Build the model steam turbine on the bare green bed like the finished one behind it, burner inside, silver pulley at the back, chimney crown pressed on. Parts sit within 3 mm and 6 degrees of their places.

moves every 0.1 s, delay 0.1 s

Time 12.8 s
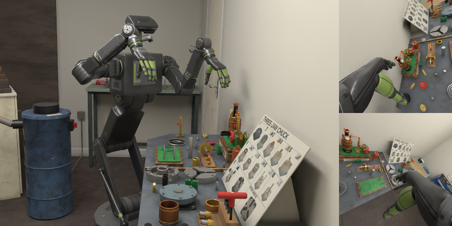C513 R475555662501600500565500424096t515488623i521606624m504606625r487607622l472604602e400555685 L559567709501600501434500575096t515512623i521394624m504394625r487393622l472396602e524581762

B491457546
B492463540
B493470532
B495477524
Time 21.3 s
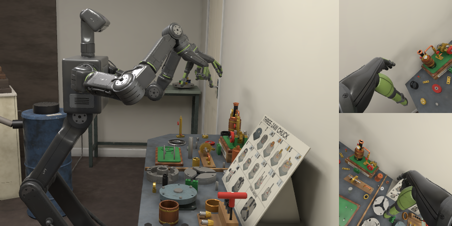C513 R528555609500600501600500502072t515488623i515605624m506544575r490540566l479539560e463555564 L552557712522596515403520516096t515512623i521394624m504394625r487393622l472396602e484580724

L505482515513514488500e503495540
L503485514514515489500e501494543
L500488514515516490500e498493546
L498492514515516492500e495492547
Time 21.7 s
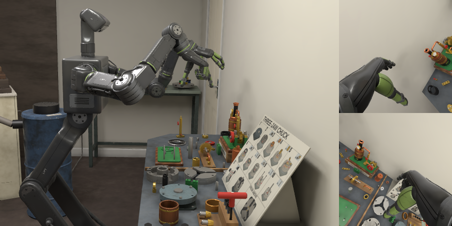C513 R528555609500600501600500502072t515488623i515605624m506544575r490540566l479539560e463555564 L555550718542587527413529540096t515512623i521394624m504394625r487393622l472396602e485578741

L496498514515517494500e492490549
L494505514515517497500e488489550
L491510515515517499500e484488550
L487516517514517501500e480486550
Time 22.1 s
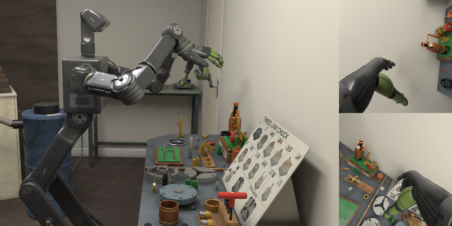C513 R528555609500600501600500502072t515488623i515605624m506544575r490540566l479539560e463555564 L554549724556575534429523567096t515512623i521394624m504394625r487393622l472396602e481573762

L484522520512517504500e475487550
L480526523510516506500e471486548
L477530525507514508500e466486547
L473533527504513510500e463486543
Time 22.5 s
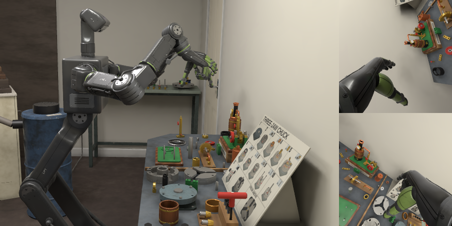C513 R528555609500600501600500502072t515488623i515605624m506544575r490540566l479539560e463555564 L548558732561572533447505585096t515512623i521394624m504394625r487393622l472396602e470567783

L469534528501511511500e460487539
L466533528498509512500e458487535
L464532528496507513500e456488531
L462529527493504513500e456489526
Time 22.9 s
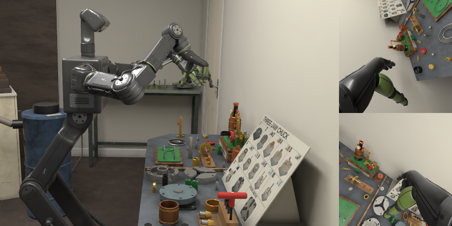C513 R528555610500600501600500502072t515488623i515605624m506544575r490540566l479539560e463555564 L535573743554580526462496593096t515512623i521394624m504394625r487393622l472396602e453562800

L461525525490502512500e454489523
L462522523488500511500e453491520
L463518521487497510500e454493516
L464515519486495509500e456495512
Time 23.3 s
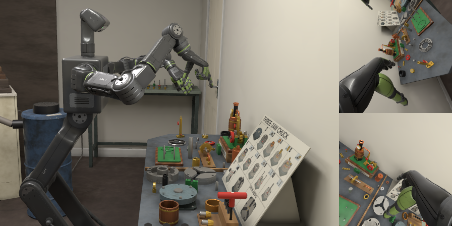C513 R528555610500600501600500502072t515488623i515605624m506544575r490540566l479539560e463555564 L518585753540591512466503594096t515512623i521394624m504394625r487393622l472396602e432557810

L466512517485494508500e457495508
L470509514485493507500e460496505
L473506512486492505500e463496503
L476504511486492504500e466497501
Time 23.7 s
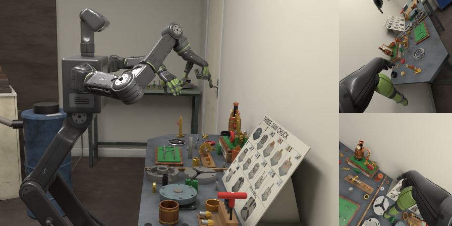C513 R528555610500600501600500502072t515488623i515605624m506544575r490540566l479539560e463555564 L503591759530595494457519588096t515512623i521394624m504394625r487393622l472396602e413555813

Re501500500 L479502510487492504500e469499499
L483501509489492503500
L486501508490492502500
L487500506491493501500
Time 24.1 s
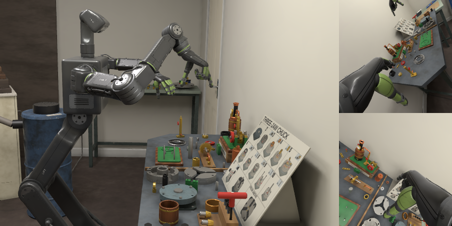C513 R528555610500600501600500502072t515488623i515605624m506544575r490540566l479539560e464555564 L494593763527594479445533577096t515512623i521394624m504394625r487393622l472396602e399554813

L489500504493494501500e484502498
L493499503495496501500
L496499502497497501500
L497501502
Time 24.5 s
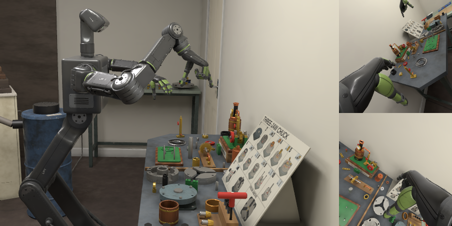C513 R528555610500600501600500502072t515488623i515605624m506544575r490540566l479539560e463554564 L490593765528592471438540568096t515512623i521394624m504394625r487393622l472396602e391554811

L498499500
hold
hold
hold
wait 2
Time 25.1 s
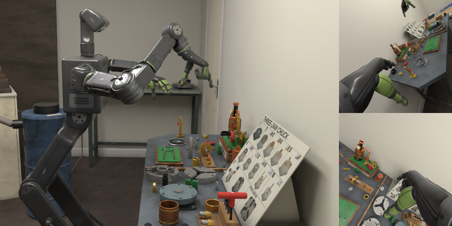C513 R528555610500600501600500502072t515488623i515605624m506544575r490540566l479539560e463555564 L490593765528592471437540567096t515512623i521394624m504394625r487393622l472396602e390554811

L498498499
hold
L498498499
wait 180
Lm500501500
Li498500500m500515500r500508501l500501501
Li496500500m500547485r500538496l502520507
Li495500500m501556465r502563471l505552499
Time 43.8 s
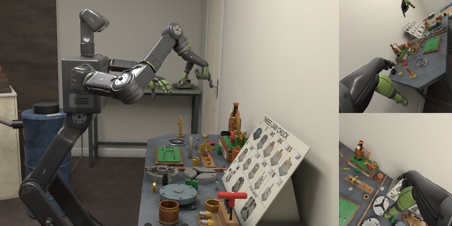C513 R528555610500600501600500502072t515488623i515605624m506544575r490540566l479539560e463555564 L489593765528592471437540567096t515512623i521394624m504397625r487395622l472396602e390554811

Lm502543453r502555450l507563472
Li498500500m502519463r502529451l505543452
Lr501506471
Ll500500481
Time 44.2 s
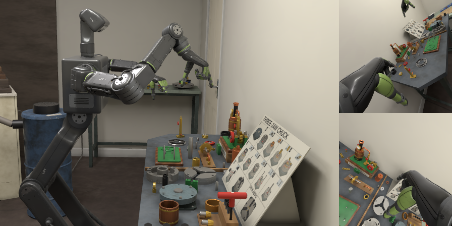C513 R528555610500600501600500502072t515488623i515605624m506544575r490540566l479539560e463555564 L489593765528592471437540567072t515512623i516396624m506455581r490460577l479461580e390554811

Lr501499497
Ll501500498
hold
Lr500500499
Ll500500499
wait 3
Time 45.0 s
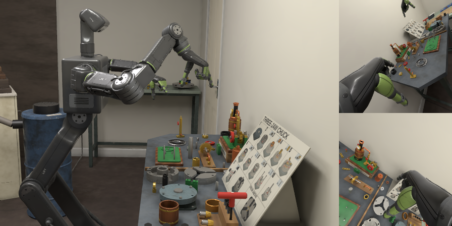C513 R528555610500600501600500502072t515488623i515605624m506544575r490540566l479539560e463555564 L489593765528592471437540567072t515512623i516395624m506457575r490460566l479461560e390554811

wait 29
R498500501501500500500
R497501504503499500500
R496501506505498501500
R495502508507498501500e496500496
R494503510509499502500e494498494
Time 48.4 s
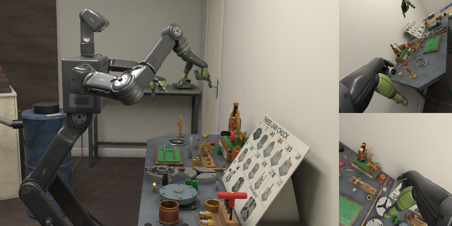C513 R527556612499600506600501504072t515488623i515605624m506544575r490540566l479539560e463555564 L489593765528592471437540567072t515512623i516395624m506457575r490460566l479461560e390554811

R492503513511498502500e493498494
R490502515513498503500e492500493
R489502517515498504500e491500492
R487501519517499505500e490500492
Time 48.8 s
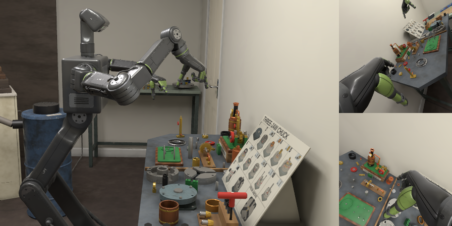C513 R523557619495597522600504507072t515488623i515605624m506544575r490540566l479539560e460555561 L489593765528592471437540567072t515512623i516395624m506457575r490460566l479461560e390554811

R485500521519499506500e488501491
R482499522521500508500e487500490
R481495522523501510500e486500490
R479492522526502512500e485500491
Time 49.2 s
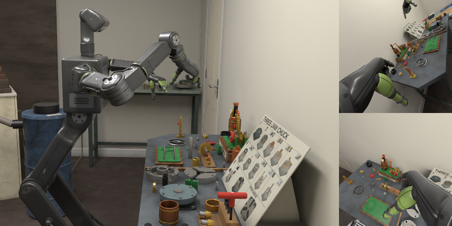C513 R516557629484586549599513510072t515488623i515605624m506544575r490540566l479539560e455555558 L489593765528592471437540567072t515512623i516395624m506457575r490460566l479461560e390554811

R479488521528503514500e483500489
R479484519529504516500e482500490
R480479517531506518500e481500490
R483476514533507521500e480500490
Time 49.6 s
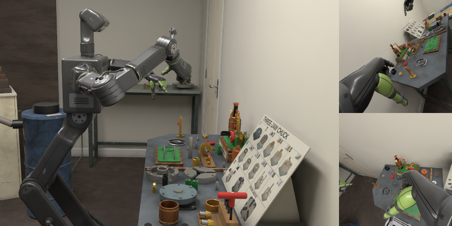C513 R507550639471554579594530514072t515488623i515605624m506544575r490540566l479539560e448555554 L489593765528592471437540567072t515512623i516395624m506457575r490460566l479461560e390554811

R486472509534508524500e479500490
R491469502535510527500e477500491 L499499500
R496467496536511529500e476500491
R502466489537512530500e477500493
